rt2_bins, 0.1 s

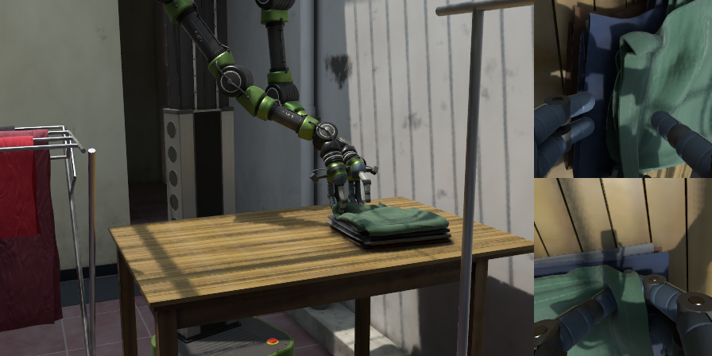R 566 82 871, 3 10 -99, -92 39 1, 0, tips 0 -10 145, 12 6 147, -12 5 147. L 578 178 882, 53 -22 -82, 77 -29 57, 46, tips 0 32 146, 12 -31 147, -12 -31 147. Base. Camera 1918 -1272 1328, -77 61 -18, 62 78 -1

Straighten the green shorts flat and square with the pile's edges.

0 128 128 128 128 128 128 255 128 128 128 128 128 128 128 128 128 129 128 127 128 128 128 182 128 127 128 128 129 128 128 129 128 128 128 128
